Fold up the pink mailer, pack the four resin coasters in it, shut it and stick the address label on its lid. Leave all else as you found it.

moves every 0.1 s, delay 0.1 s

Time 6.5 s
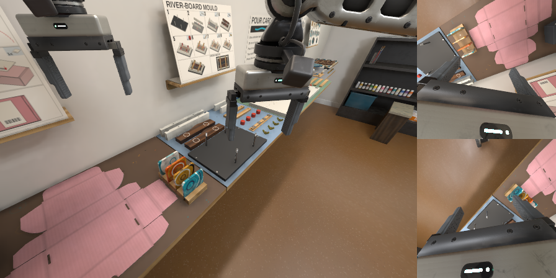C536 R525549318500600500401500483110e594505297 L442532331500600500401500483110e408490268 E491536

R499499499 B477498564
B474498570
B472498575
B471498578
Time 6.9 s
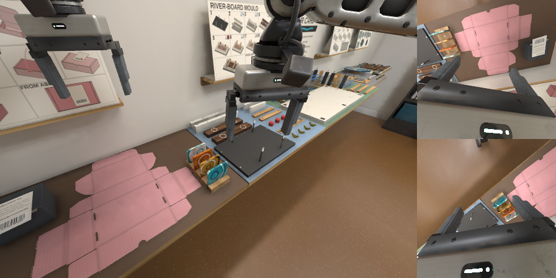C536 R525549318500600500401500483110e595505296 L442532331500600500401500483110e409490273 E491536

B471498578
R500500500 B471498577
L500500500 B473498573
B475498567
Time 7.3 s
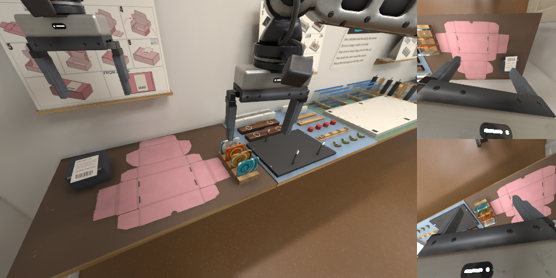C536 R525549318500600500401500483110e595505297 L442532331500600500401500483110e409490273 E491536

B478499560
B481499551
L501500501 B485500540
B490500528
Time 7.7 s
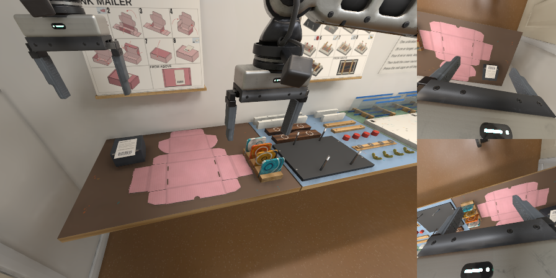C536 R525548318500600500401500483110e595505297 L442532331500600500401500483110e408490271 E491536

R502501501 B495500516
R502501501 L502501501
L502500501
hold
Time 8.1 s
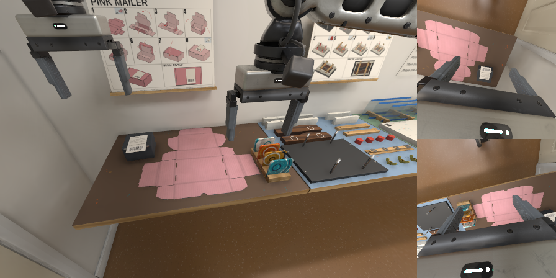C536 R526549318500600500401500483110e594505298 L442532331500600500401500483110e408490269 E491536

hold
hold
E505506
E520522
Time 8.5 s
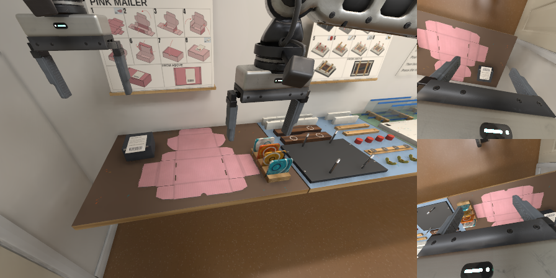C536 R526549318500600500401500483110e594505298 L442532331500600500401500483110e408490269 E491537

E535540
E539545
E528532
hold
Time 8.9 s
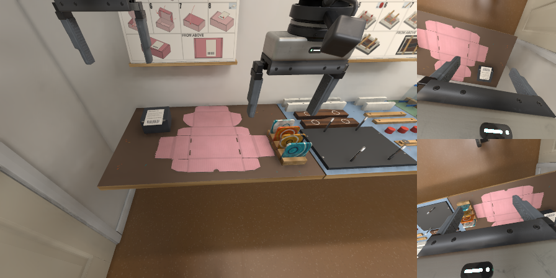C545 R537546315500600500400500496110e602502286 L456529339500600500400500496110e414487282 E498545

hold
hold
hold
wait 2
R504506497498501501500 L488507491498500501500
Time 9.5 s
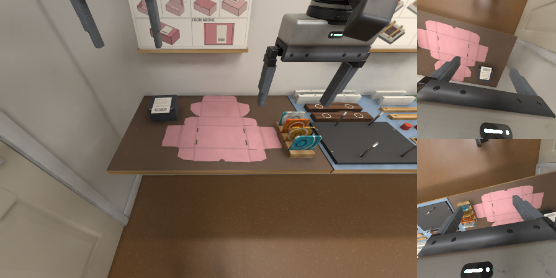C547 R539545315500600500400500499110e603501283 L459529341500600500400500499110e415486285 E500547

R506511493496502503500 L476514481496499501495
R502514490494506507500 L476517478496497497500
R494513489493511512496 L486516479496495492494
R485510489490518516500 L498515481496491486500
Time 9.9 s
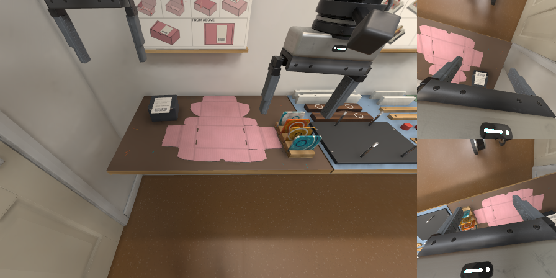C547 R540550311489599493401490508107e609507281 L451535332505600495400504495103e404490280 E500547

R476506490488524519500 L507514483495486482497
R469502491485527522500 L511512484494483480500e473516484
R466498494482528524497 L512509486494481479496e474517483
R467493498480530523500 L514505488493480478500e475519483
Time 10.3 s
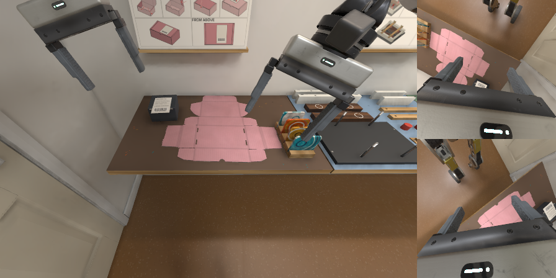C547 R528552307455588482419468549103e613513279 L455540325534594493409531471096e392497273 E500547

R469489502478531522500 L514503491491479477497e476521483
R470485507475531522500 L513499494490477476500
R470482512472531523497e505512497 L512496497489476476496
R474480519470531522500e503509498 L511493501487475476500
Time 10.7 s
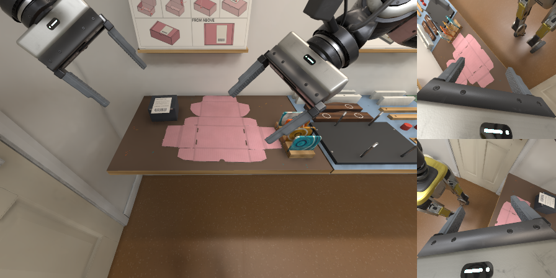C547 R516547309426565483455471585100e615518277 L460541323562578497435550443089e385504268 E500547

R479481524468530521500 L509491505485474476497
R484485531466530519500 L506490509484474476500
R487489536465531518496 L502490512483474476496
R490492540464530518500 L498492515481474476500
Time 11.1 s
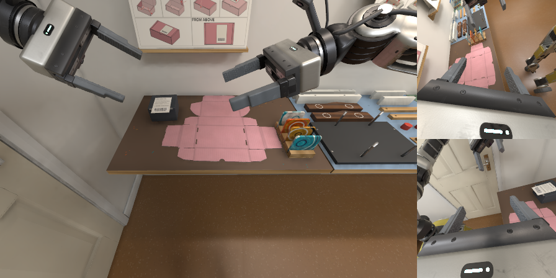C547 R508539320406535497502512599096e616521277 L463537325585552511481549415082e378513260 E500547

R493493543463529520500 L494495518480473477497e492512484
R497494547462528522500 L491497520478474477500
R500497549462527523496 L489497521478475476496
R503505550462527522500 L486501521477475475500
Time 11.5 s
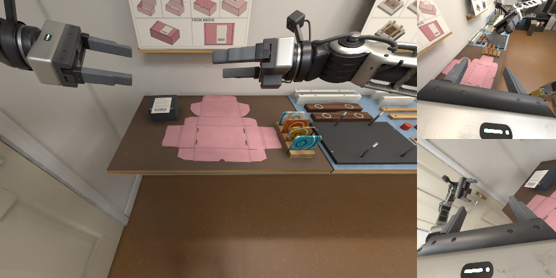C547 R505537339404512526527567569092e615526280 L461535333590528534529518406075e374519254 E500547

R505513551461527521500 L484504521476475475496
R508519550461527522500 L483509520474476475500
R509524548462527523497 L483515518473478475497
R510529544463527523500 L483521516473479476500
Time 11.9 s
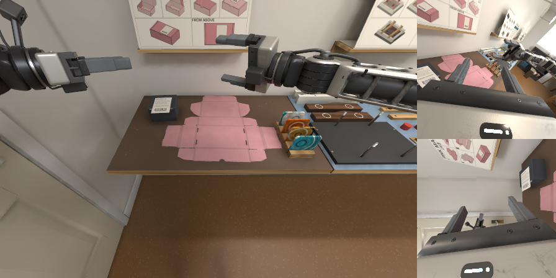C547 R508544363421508560511599502089e609535287 L453538343579512560560462429068e372526248 E500547

R510534541463527523500 L484526513472479477497
R510538536464527523500 L486533509471480479500
R509541532465528524496 L489539504470482481496
R508545526465529523500 L493542499470483481500
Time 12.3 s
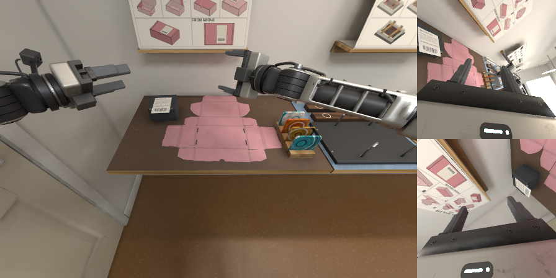C547 R512558377441521578475587458085e603544291 L447550347565516574557425467061e372528247 E500547

R506548520466529522500 L497543496470484481497
R505549513468529519500 L501545491469485482500
R504551507469530516500 L506545486469486484500e501503509
R502550500470530515500 L511545481469487486500
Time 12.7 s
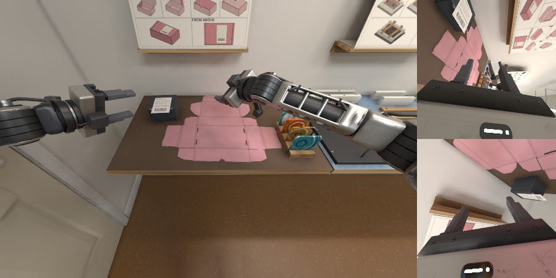C547 R515579385466548581431547444085e592555296 L446568344554535577535408517058e372529248 E500547

R500548494470531514496 L514545476469489487495
R498546487471531513500 L518541473470490487500
R496543482472531511495 L521538470470491488500e503504515
R496538478473531507500 L522535466470492490500e505503515
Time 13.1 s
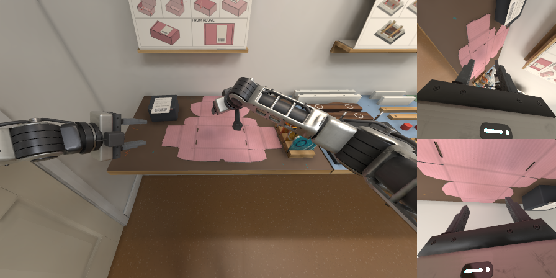C547 R514602381490579561403506475080e574563300 L454589332551559562507425565053e373531255 E500547

R496531477476529504500 L521531465473494493500e507501517
R497518485486518502500 L513519477483497497500
R499506495495506500500 L505507492494499499497
hold
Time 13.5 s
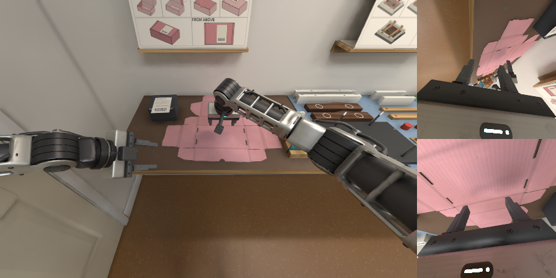C547 R513610374501591542400500502080e565564301 L460597322552570548498444583051e375531260 E500547

R500499500 L500500500500501500500
hold
hold
hold
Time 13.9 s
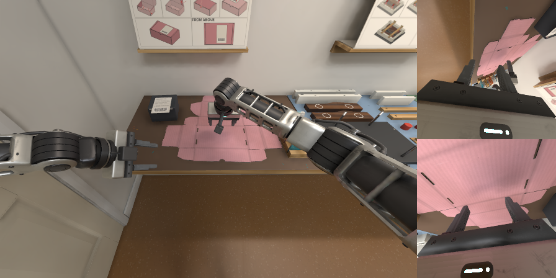C547 R513610374501591542400501502080e565564301 L460597322553570548499444583050e375531260 E500547

hold
hold
R500500501
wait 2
R500500500
hold
R500502500 L501501500501500500500
R500512500 L506504497507500500500
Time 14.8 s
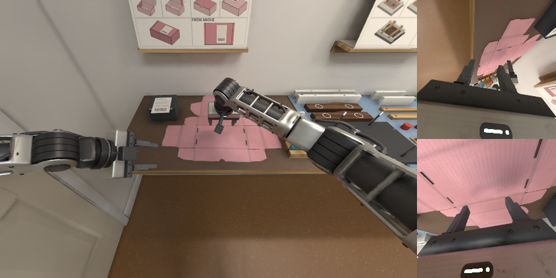C547 R513610374501591542400500502080e565564301 L460597322553570548499444583050e375531260 E500547

R500524501e497506497 L512508495513500501500e500524497
R500527501e496506497 L515510494516500501497e501531498
R500520500 L518511493517500500500
R500514500 L521513492517500499500
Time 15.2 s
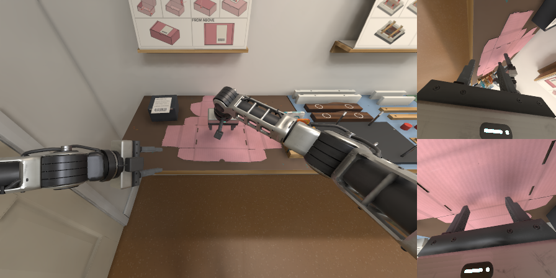C547 R513618375501591542400501502080e563566300 L464600320552563558500432573047e375539259 E500547

R500511500 L523514492517500500500
R501511500 L526516493520500500500
L530519493524500500497
R500511495 L533522494526500500500e531554509
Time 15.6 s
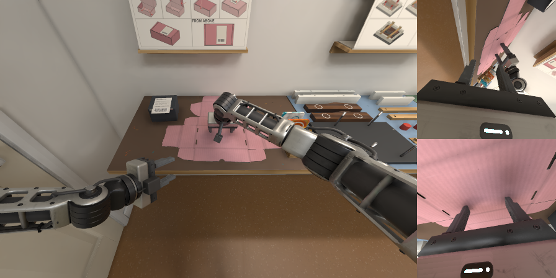C547 R513621375501590543400500501080e563568300 L474607318552545572500415553047e380555263 E500547

R498511488 L537523496528500500500e538554509
R494511474 L537522499527500500500e542550507
R490511460 L535521502524500500497e543542505
R488511452497500500500 L528517505518500500500e536530505
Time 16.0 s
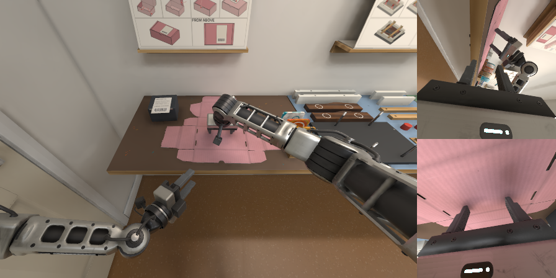C547 R512620371501590545400500502080e565569299 L489616316552514585500401517044e395578266 E500547

R488511450 L522513507509500500500
R489511455 L513509506
R492511464 L505503504500500501500
R495511475 L500501501
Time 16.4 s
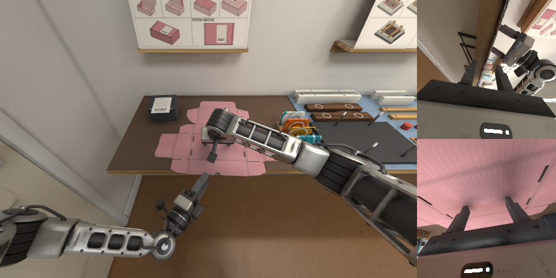C547 R507620352501589545400500502080e570575294 L499622318551500586499400500041e408587268 E500547

R498511486
hold
hold
hold
hold
